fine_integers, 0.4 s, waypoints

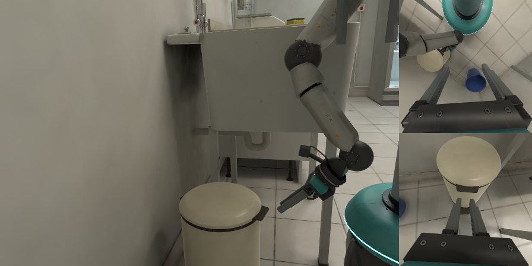R 279 -212 395, 35 -59 -73, -86 -50 -1, 20. L 275 -39 818, 0 0 -100, 0 100 0, 80. Camera 804 284 816, -47 -84 -28, -86 50 -5
27892,-21188,39514,22703,-13105,9100,1957,27474,-3896,81786,7,-31411,-5,8000

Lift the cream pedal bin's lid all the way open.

28476,-22600,36976,22692,-13121,9096,1957,27485,-3886,81793,20,-31415,-6,8000
